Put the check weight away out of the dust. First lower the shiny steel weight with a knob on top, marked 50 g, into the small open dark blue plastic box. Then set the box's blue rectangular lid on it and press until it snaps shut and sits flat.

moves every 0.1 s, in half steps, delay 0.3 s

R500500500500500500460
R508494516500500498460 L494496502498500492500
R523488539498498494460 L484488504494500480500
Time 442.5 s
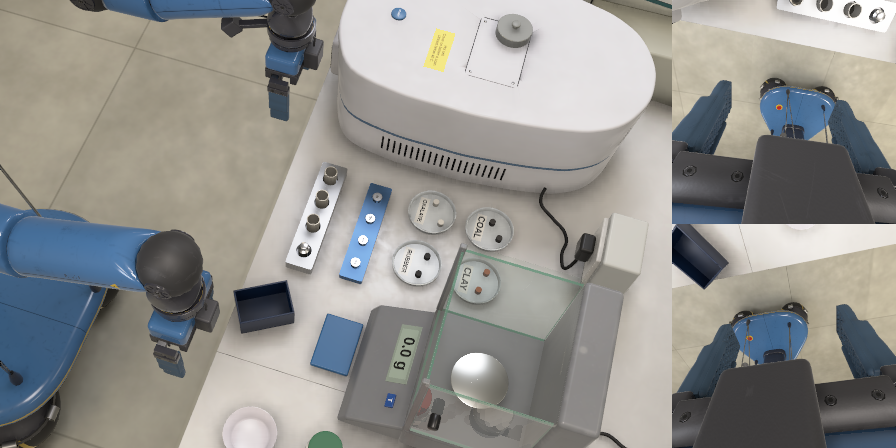C562 R474794359500600500470500405094e401757382 L506792462500600500470500405094e433756485

R539480563496496490500 L478484507491500472500
R548474581496496486500 L476482509491500470500
R552472589496498486460 L478482509491500472500
R556472589496498486467 L480484508493500474500
R558472587496496484500 L486490504494500482500
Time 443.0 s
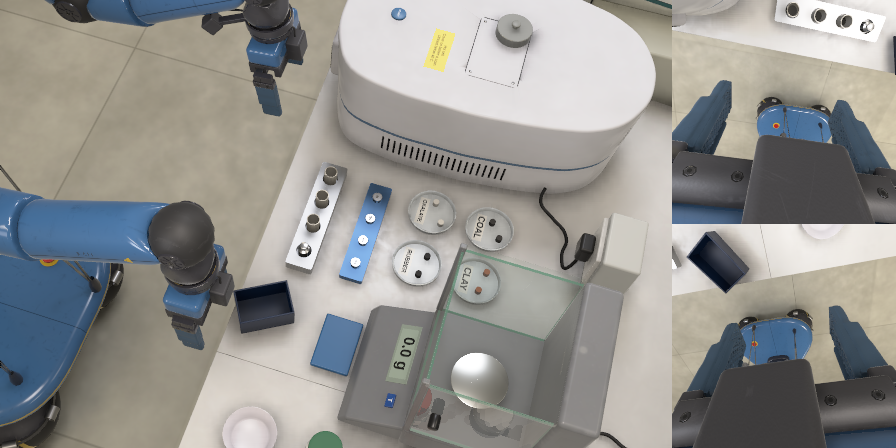C562 R481791369505600498472500404074e403756386 L503789463517598495470500404094e426765487

R556472587498496484500 L494496500498500492500
R556474587498496486500
R558472587496496486500
R556472587496496486500
R554472589496496484500
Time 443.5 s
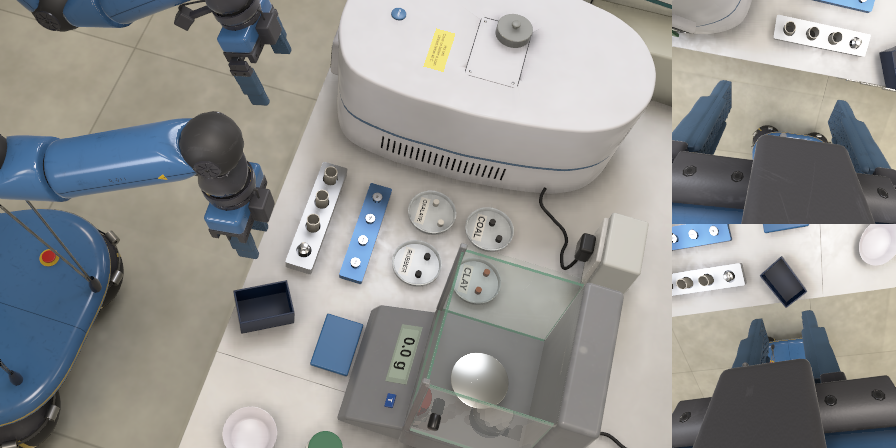C562 R497783394519598495475500403034e408750399 L499786464533594490470500404094e416775490

R544474577496496486500
R533480555498498490500
R519488530500498494500
R508496510
hold
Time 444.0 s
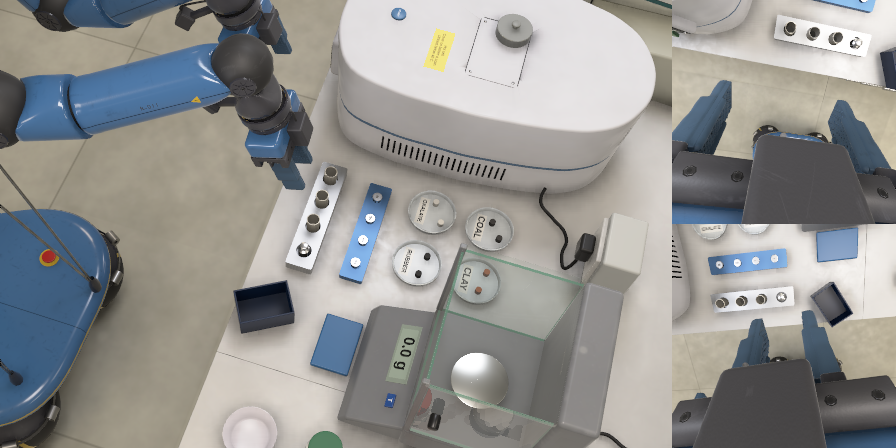C562 R511776417531595493478500402034e414738412 L499786464533594490470500404094e416775490

hold
hold
R498502502 L498502500
R498510502e500512500 L498510502e500510500
R500520500e500522500 L500520500e500522500
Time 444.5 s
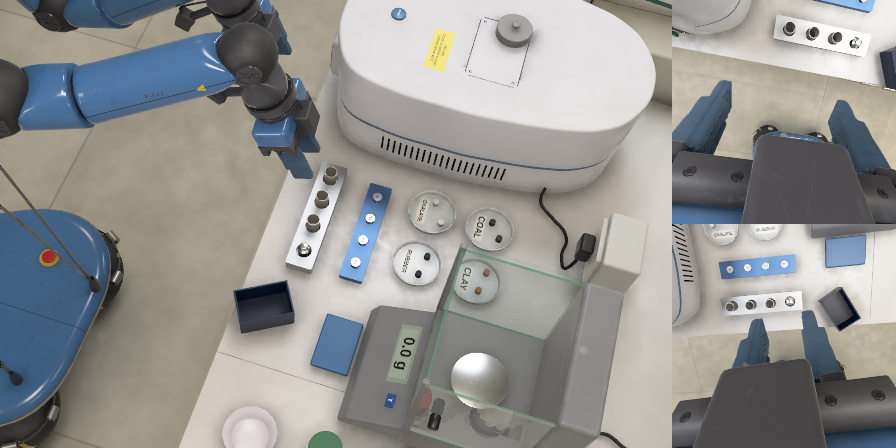C562 R513776419533594493479500402034e415734414 L499786464533594490470500404094e416775490

R500528498e500530500 L500528500e502530500
R502536498e500536500 L500536498e500536500
R500546500e500542500 L500546500e498542502
R500548500e498546500 L500550500e496544502
R500546500e498544500 L500546502e498544502
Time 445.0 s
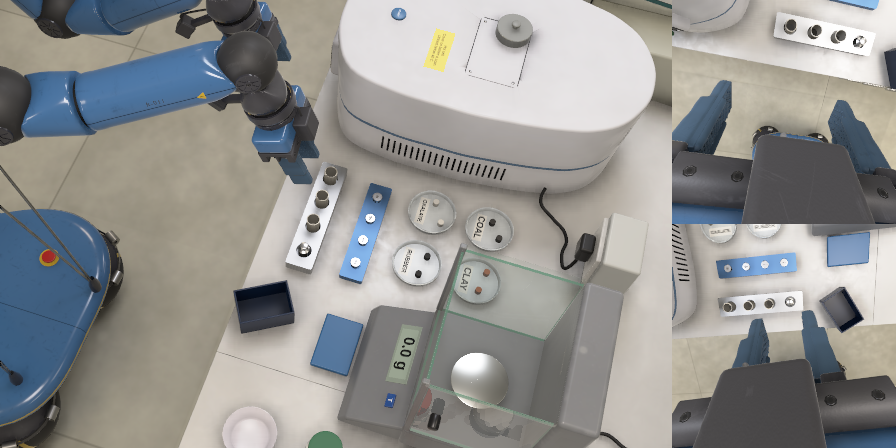C562 R513781419533594493479500402034e415739414 L499792464533594490470500404094e416779490

R498544500e500544500 L498542500e498542502
R498540500e500542500 L498540500e498540500
R500536500e500540502 L500538500e500538500
R500536500e500540502 L500538500e500540500
R500540500e500540502 L500540500e500540500
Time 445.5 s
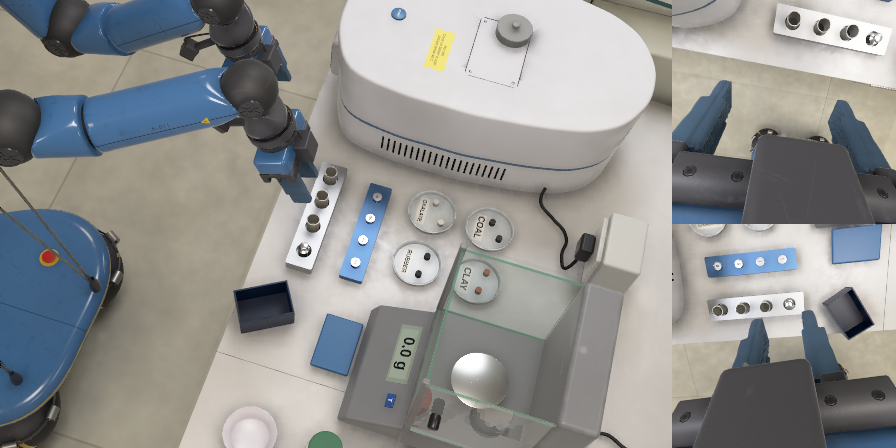C562 R513794419533594493479500402034e415751414 L499805464533594490470500404094e415791490

R500538500e500540500 L500538500e500540500
R500538500e500542500 L498538500e500540500
R500540500e500542500 L498540500e500542500
R498542500e500544502 L500542500e500542500
R500540500e500542502 L500540500e500542500
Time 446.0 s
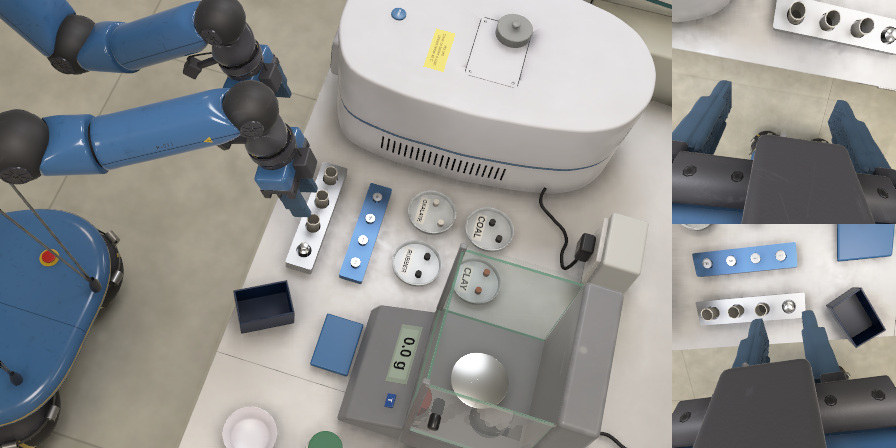C562 R513805419533594493479500402034e415762414 L499816464533594490470500404094e415803490

R500540500e500542502 L500540500e500542500
R500540500e500542500 L500542500e500542500
R498542500e500544500 L500542500e500542502
R498540500e500542500 L498540500e500542500
R500540500e500542502 L498538500e500540500
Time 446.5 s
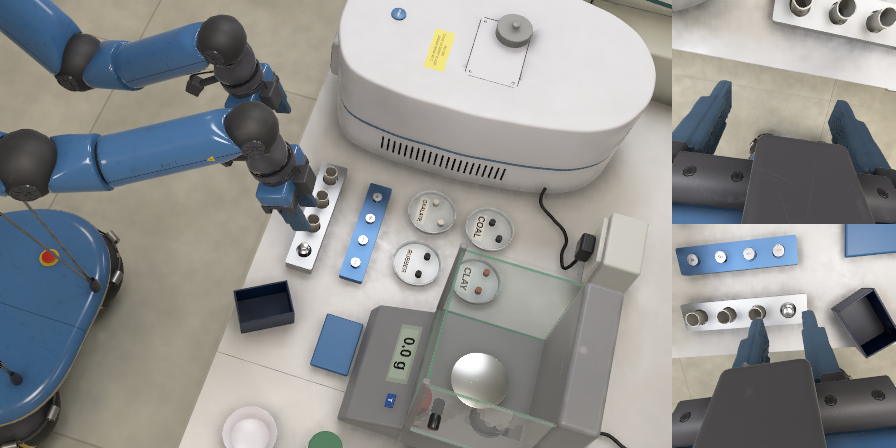C562 R513818419533594493479500402034e415776414 L499829464533594490470500404094e415817490

R500540500e500542502 L500540500e500542500
R500538500e500542502 L500538500e502542500
R500530500e500540502 L500532500e504540500
R500522500e500530502 L500520500e504528500
R498512500 L498510500e500514500
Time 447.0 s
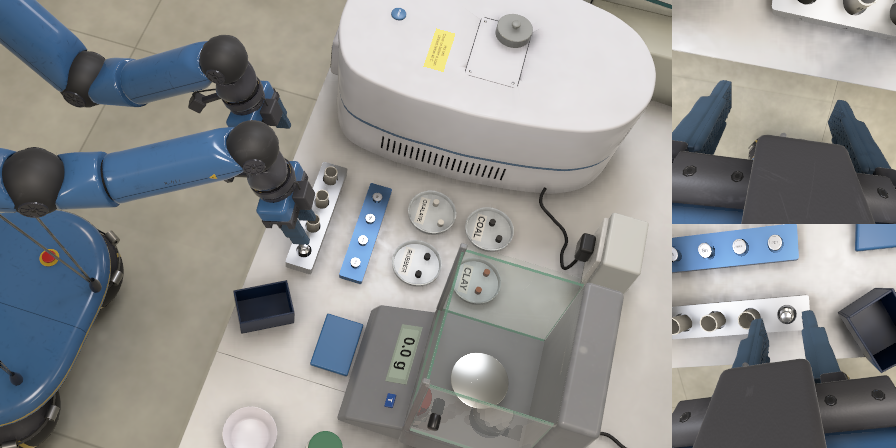C562 R513829419533594493479500402034e415786414 L499840464533594490470500404094e415826490

hold
L498502500
hold
hold
hold
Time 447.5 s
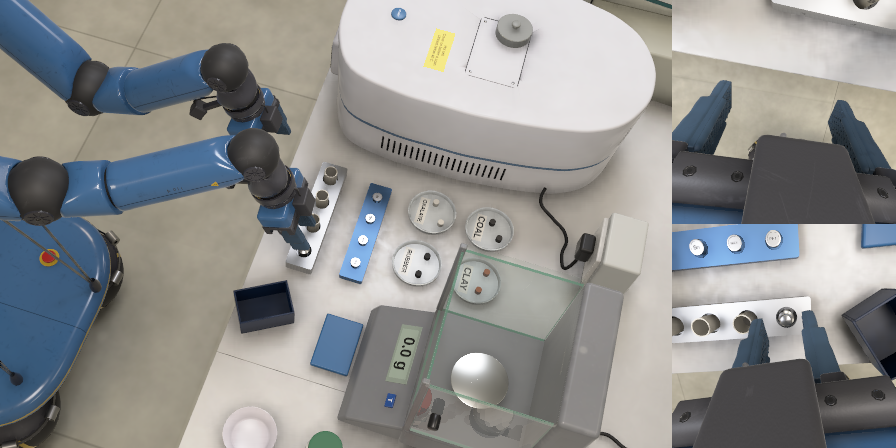C562 R513833419533594493479500402034e415792414 L499843464533594490470500404094e416832490

R500518500
R500536502
R500542502
R502538500
R500530500
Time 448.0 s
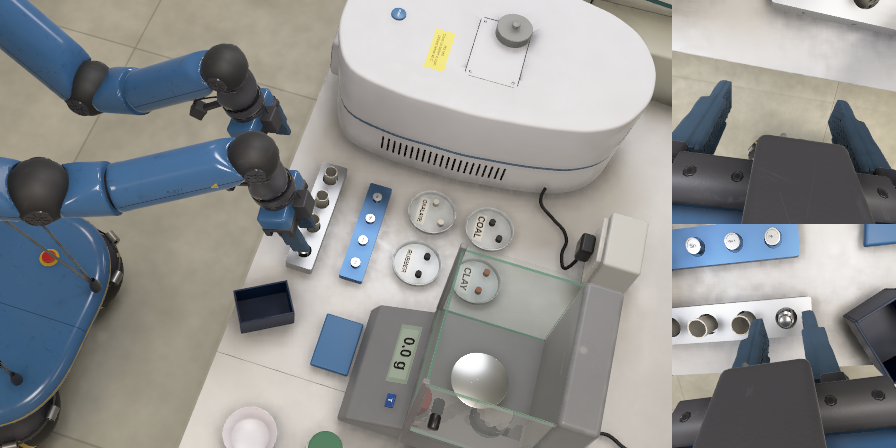C562 R513836419533594493479500402034e415792414 L499844464533594490470500404094e416832490

R500522500
R500512500
hold
R498500500
R498500500500502500466
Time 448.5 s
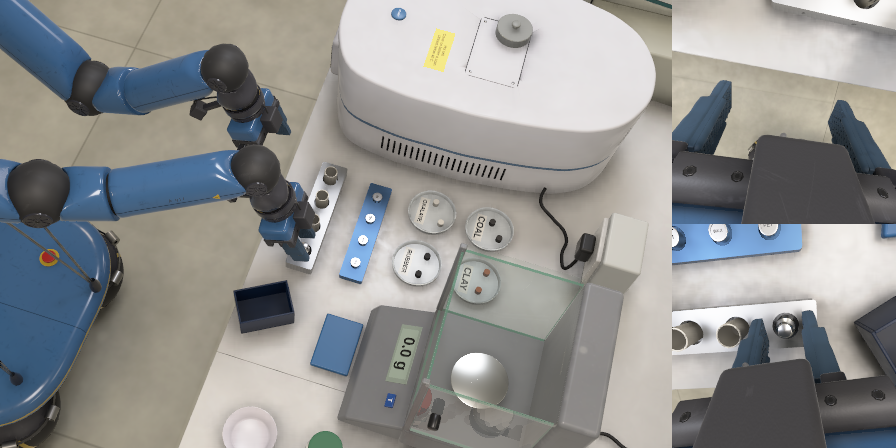C562 R514844419533594493479500402034e415794414 L499844464533594490470500404094e416832490

hold
hold
hold
hold
hold
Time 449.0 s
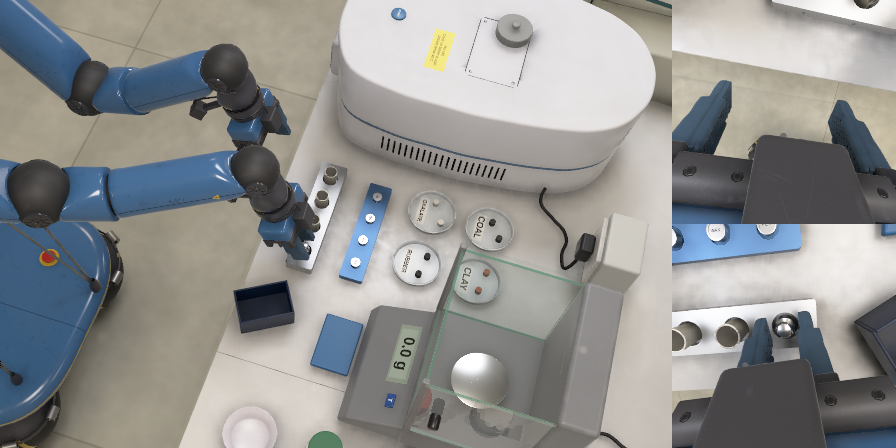C562 R513845419533594493478500402014e415794414 L499844464533594490470500404094e416832490

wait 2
R500472500
R498444496500498500500
R490438482500492500500
R479452466500484500500
R469474445500474500500
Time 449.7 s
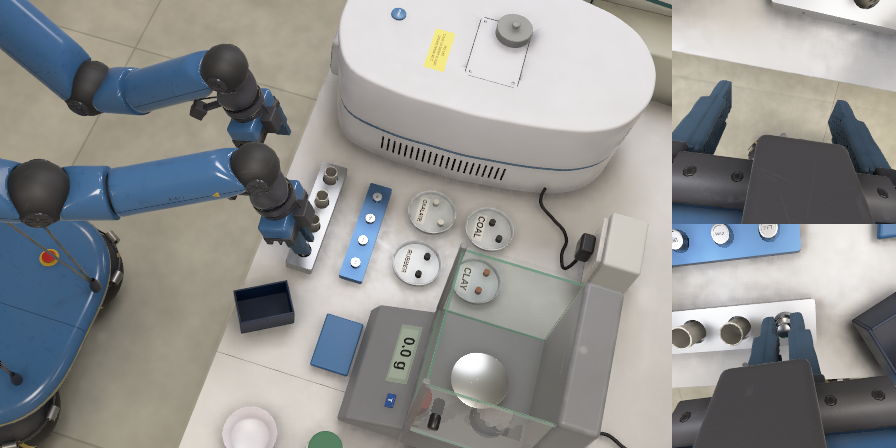C562 R513839419533594493479500402013e415793414 L499844464533594490470500404094e416832490

R462492427500466500500
R456502421500462500500
R458504423500464500500
R465502437500470500500
R473500455500478502500
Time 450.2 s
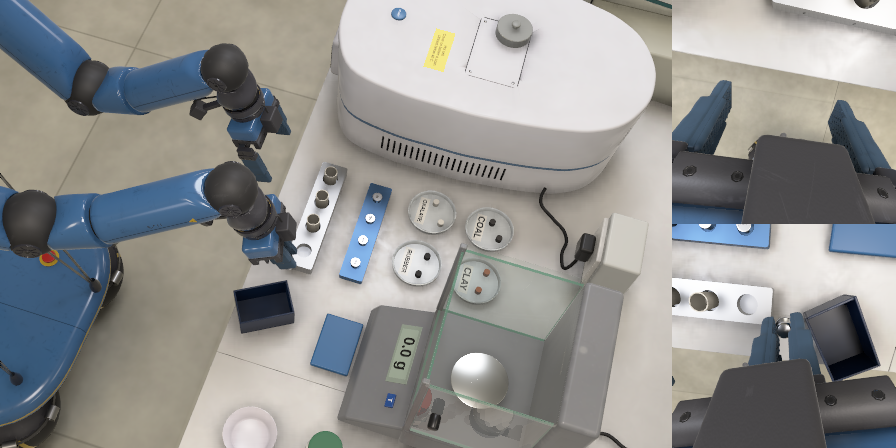C562 R506832405535594500501500400013e411803406 L499844464533594490470500404094e416832490

R485500476498488502500
hold
hold
hold
R500520500
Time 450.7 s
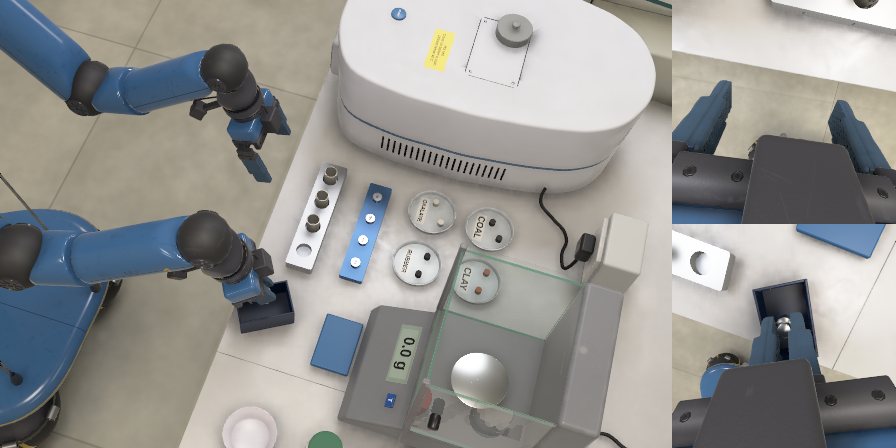C562 R498832393534594507522500402013e406810396 L499844464533594490470500404094e416832490

R500542500
R498550500
R498546500
R500536500
R500524500
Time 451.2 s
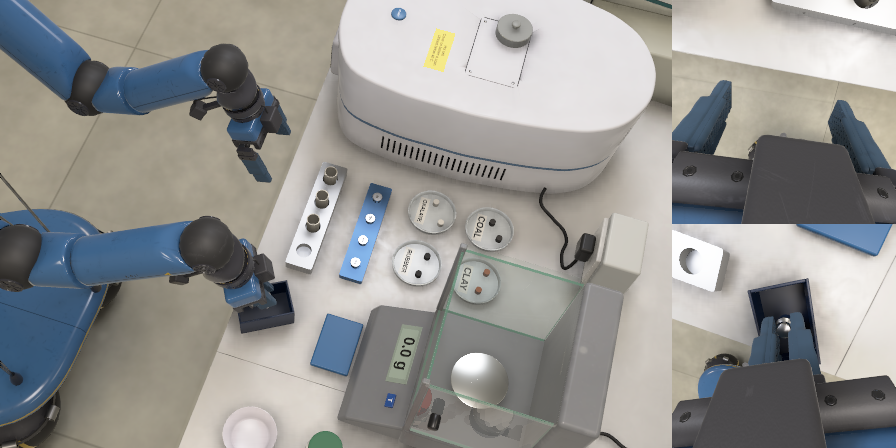C562 R499839393533594507522500402013e405812396 L499844464533594490470500404094e416832490

R498510500
R500502500500500500510
R500502500500500500508
hold
hold
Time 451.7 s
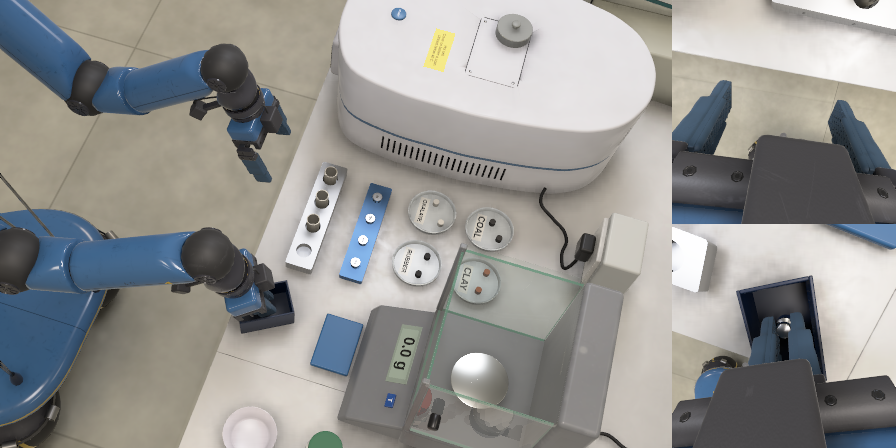C562 R498846393534594507522500402013e403815396 L499844464533594490470500404094e416832490

hold
hold
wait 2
R500472500
R502448500500500498500
R510448492502500494500
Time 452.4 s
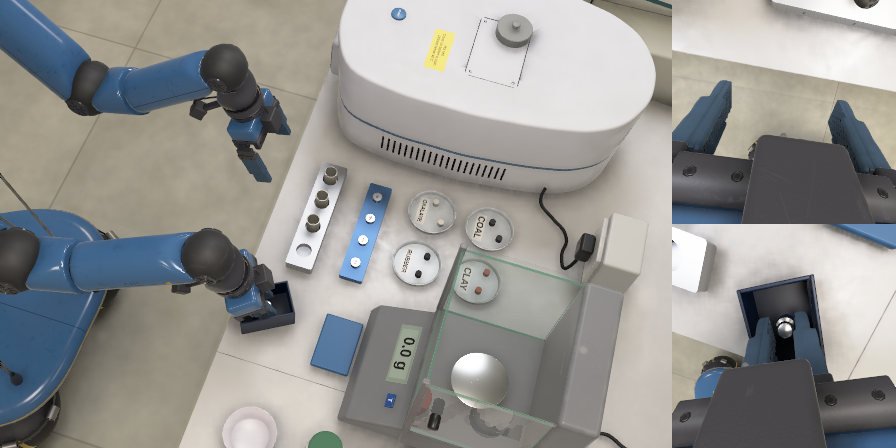C562 R499846393533594507522500402021e403815396 L499844464533594490470500404094e416832490

R522462485504500488500
R543480471507500478500
R559498459507500470539
R565504453507500464500
R563502455509500464500
